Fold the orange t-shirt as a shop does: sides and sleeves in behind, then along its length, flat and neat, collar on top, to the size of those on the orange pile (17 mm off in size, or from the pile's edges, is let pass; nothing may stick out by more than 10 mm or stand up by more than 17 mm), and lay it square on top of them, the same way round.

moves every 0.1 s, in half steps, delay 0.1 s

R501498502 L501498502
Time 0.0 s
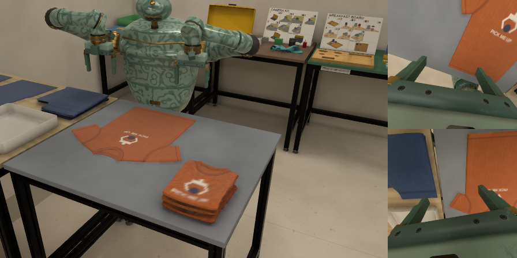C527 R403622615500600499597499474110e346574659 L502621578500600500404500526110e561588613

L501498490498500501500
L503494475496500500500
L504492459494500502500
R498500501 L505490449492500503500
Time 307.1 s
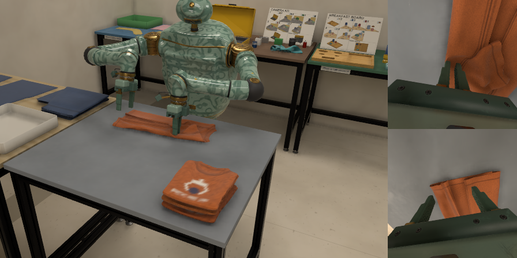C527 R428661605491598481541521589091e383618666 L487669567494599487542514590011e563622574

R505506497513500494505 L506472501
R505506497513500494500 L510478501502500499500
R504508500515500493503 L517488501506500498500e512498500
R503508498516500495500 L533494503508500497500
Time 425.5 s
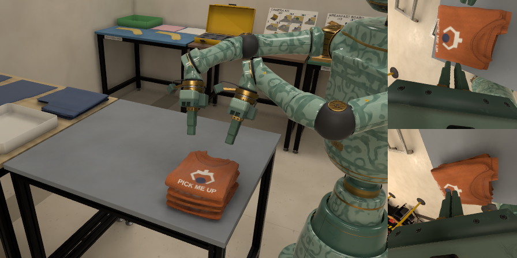C527 R502627485497590457537541583000e551577565 L531627473471590468537541583000e585586430

R487492468511502498500 L487492468509500496500
R488494470508502497500 L488494470508500497500e507510481
R488496470506500498500 L489496472508500497500e507512486
R487496473506500498500 L488498474505500497500
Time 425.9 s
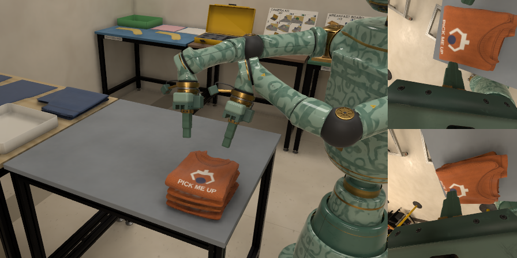C527 R499626478500593463538534586000e552574548 L527626466473593475538534586000e587588425

R490498478506500498500 L490498478505500497500
R497500488 L497498488
hold
hold
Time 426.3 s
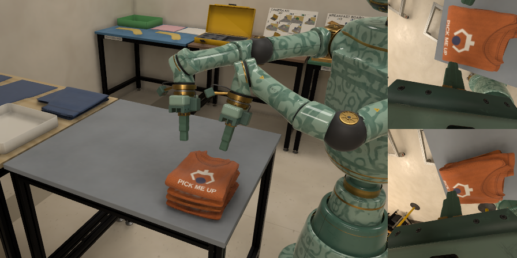C527 R497625474501594466538531587000e557573533 L526626462475594478539531587000e588589422

hold
hold
hold
B501501499
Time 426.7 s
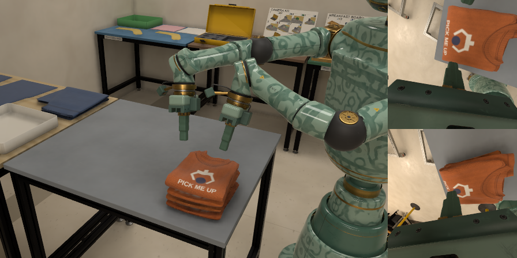C527 R497625474501594466538531587000e557573533 L526626462475594478539531587000e588589422

R503498501 L504498502 B501502498
R503500501 L504500502 B501503498
R506498501500498500500 L506500501500498500500 B502503498
R507498503 L507498503 B503504497
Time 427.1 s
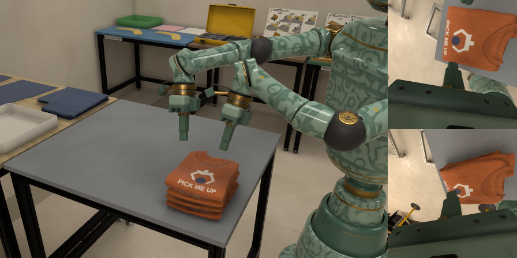C527 R497625474501594466538531587000e556573534 L526626462475594478539531587000e587589421

R505500504 L505498504500498500500 B503504496
R507500503500498500500 L505500504 B503505496
R507498503 L508498505500498500500 B503506496
R508498502500498500500 L510498505 B504507495
